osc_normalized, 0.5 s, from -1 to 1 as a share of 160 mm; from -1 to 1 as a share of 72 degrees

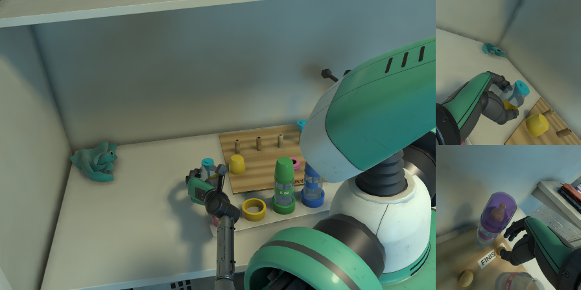R 390 -692 75, 16 -4 -99, -20 -98 1, 27, tips 15 26 124, 24 68 125, 6 68 125, -10 40 66, -22 39 60. L 589 -162 70, 40 -86 -33, -91 -42 0, 45, tips 16 -15 124, 24 -74 125, 7 -76 125, -10 -43 56, -22 -42 51. Base. Camera -126 545 883, 56 -60 -57, -76 -65 -6

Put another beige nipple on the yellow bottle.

[-0.015, 0.025, -0.116, 0.000, 0.000, 0.000, 0.45, 0.000, 0.010, 0.000, 0.000, -0.006, 0.000, 0.000, 0.000, 0.000, 0.000, 0.000, 0.000, 0.000, 0.000, 0.000, 0.000, 0.000, 0.000, 0.000, 0.000, 0.000, 0.37, 0.000, 0.000, 0.000, 0.000, 0.000, 0.000, 0.000, 0.000, 0.000, 0.000, 0.000, 0.000, 0.000, 0.000, 0.000, 0.000, 0.000, 0.000]
